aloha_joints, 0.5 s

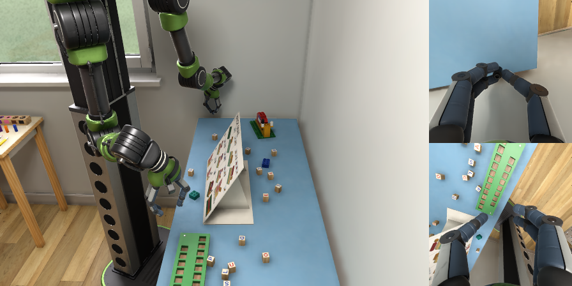R joints 34 -12 132 43 -109 114, 354 -321 1038, 1 0 -100, -64 -77 0, 43, tips 0 -31 145, 12 30 147, -12 30 147. L joints 89 14 64 -40 -82 -80, 15 675 807, 0 0 -100, -100 -3 0, 3, tips 0 10 144, 12 -11 146, -12 -9 146. Torso joints 752. Base. Camera 796 -922 1693, -37 76 -53, 91 42 -3
[1.559, 0.248, 1.112, -0.705, -1.436, -1.397, 0.02, 0.000, 0.010, 0.144, 0.012, -0.011, 0.146, -0.012, -0.009, 0.146, 0.601, -0.203, 2.306, 0.752, -1.910, 1.994, 0.34, 0.000, -0.031, 0.145, 0.012, 0.030, 0.147, -0.012, 0.030, 0.147, 0.752, 0.000, 0.000, 0.000]

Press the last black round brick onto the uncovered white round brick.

[1.270, 0.186, 1.329, -0.667, -1.622, -1.425, 0.00, 0.000, 0.001, 0.140, 0.012, -0.002, 0.142, -0.012, -0.002, 0.143, 0.602, -0.203, 2.306, 0.753, -1.910, 1.994, 0.35, 0.000, -0.031, 0.146, 0.012, 0.030, 0.147, -0.012, 0.030, 0.147, 0.752, 0.000, 0.000, 0.000]
